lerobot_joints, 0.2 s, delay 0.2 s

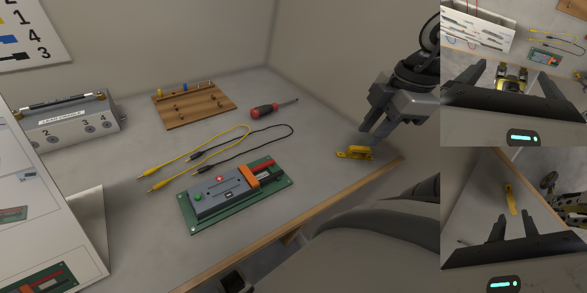R joints 96 120 -85 124 -86 99 -48, 206 -486 84, 1 1 -100, -79 61 0, 34. L joints 156 18 -113 80 -30 104 -123, 334 70 394, 0 0 -100, 0 -100 0, 110. Torso joints 341. Base. Head -30 47. Camera 108 -40 373, 59 -34 -73, -50 -86 0
{"right_j1.pos": 95.7, "right_j2.pos": 119.8, "right_j3.pos": -85.2, "right_j4.pos": 124.2, "right_j5.pos": -86.5, "right_j6.pos": 99.2, "right_j7.pos": -47.7, "right_grip.pos": 31, "left_j1.pos": 155.7, "left_j2.pos": 17.6, "left_j3.pos": -112.8, "left_j4.pos": 79.8, "left_j5.pos": -30.1, "left_j6.pos": 104.2, "left_j7.pos": -123.0, "left_grip.pos": 100, "t1.pos": 340.6, "forward.pos": 0.0, "left.pos": 0.0, "turn_left.pos": 0.0, "pan.pos": -30.3, "tilt.pos": 47.1}

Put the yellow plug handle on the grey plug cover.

{"right_j1.pos": 96.1, "right_j2.pos": 121.0, "right_j3.pos": -87.6, "right_j4.pos": 123.2, "right_j5.pos": -88.4, "right_j6.pos": 97.8, "right_j7.pos": -49.2, "right_grip.pos": 31, "left_j1.pos": 155.8, "left_j2.pos": 17.5, "left_j3.pos": -112.8, "left_j4.pos": 79.7, "left_j5.pos": -30.0, "left_j6.pos": 104.3, "left_j7.pos": -123.0, "left_grip.pos": 100, "t1.pos": 340.2, "forward.pos": 0.0, "left.pos": 0.0, "turn_left.pos": 0.0, "pan.pos": -30.3, "tilt.pos": 47.0}
